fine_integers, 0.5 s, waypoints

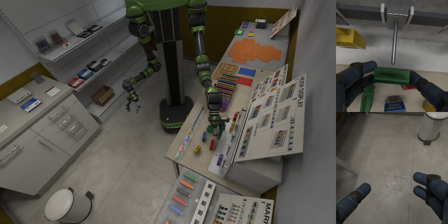R 430 -400 -9, 60 -22 -77, -34 -94 0, 64, tips 0 -41 145, 12 40 146, -12 40 146. L 833 246 135, 22 34 -91, 83 -55 0, 44, tips 0 30 145, 12 -31 146, -12 -31 146. Base. Camera 1328 -20 996, -64 -5 -77, 6 99 -12
42969,-39980,-861,28038,-4884,10109,6404,0,-4110,14525,1152,4004,14631,-1151,4003,14631,83281,24641,13478,-25527,-13667,-5371,4420,0,3030,14455,1152,-3099,14607,-1151,-3101,14631,0,0,0

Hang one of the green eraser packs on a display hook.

42928,-39914,-823,28035,-4882,10110,6444,0,-4137,14526,1151,4039,14633,-1151,4039,14633,84427,26440,13481,-25526,-13669,-5384,2961,0,1549,14109,1152,-1908,14349,-1151,-1734,14332,-34,36,-3
